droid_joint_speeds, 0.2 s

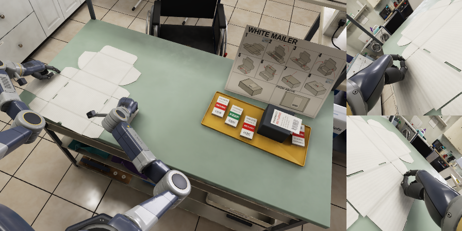R joints 11 57 -77 77 18 -62 54, 593 49 847, 17 5 -98, 95 26 18, 0, tips 33 78 94, 28 110 122, 5 40 64, -10 37 59, -22 38 55. L joints 18 58 55 52 1 -79 -76, 613 482 848, 17 -4 -98, -95 25 -18, 0, tips 33 -78 95, 28 -110 122, 6 -40 64, -10 -38 58, -22 -37 55. Torso joints 549. Base. Camera 118 -330 1753, 51 17 -84, 38 -92 4

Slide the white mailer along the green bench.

[0.37, -0.09, -0.11, 0.27, 0.02, 0.01, -0.12, 1.00, 0.000, 0.000, 0.000, 0.000, 0.000, 0.000, 0.000, 0.000, 0.000, 0.000, 0.000, 0.000, 0.000, 0.000, 0.000, -0.35, -0.23, 0.05, 0.50, 0.08, -0.14, 0.11, 1.00, 0.000, 0.000, 0.000, 0.000, 0.000, 0.000, 0.000, 0.000, 0.000, 0.000, 0.000, 0.000, 0.000, 0.000, 0.000, 0.003, 0.000, 0.000, 0.00]
